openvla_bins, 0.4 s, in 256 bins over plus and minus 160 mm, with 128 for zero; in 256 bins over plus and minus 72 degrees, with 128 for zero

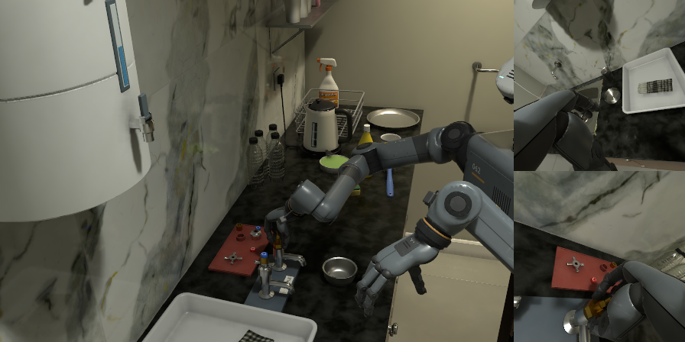R 64 210 1610, 4 89 46, -63 -33 70, 13, tips 14 25 123, 25 64 124, 6 45 63, -14 43 56. L 255 232 1021, 5 89 46, 98 -13 15, 96, tips 17 13 122, 29 -106 123, 6 -107 125, -18 -107 121. Base. Camera 1895, -5 -89 -46

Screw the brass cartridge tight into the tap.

125 129 128 124 60 93 66 130 121 128 129 134 129 128 127 133 128 126 133 128 128 128 128 128 128 255 128 128 128 128 128 128 128 128 128 128 128 128 128 128 128
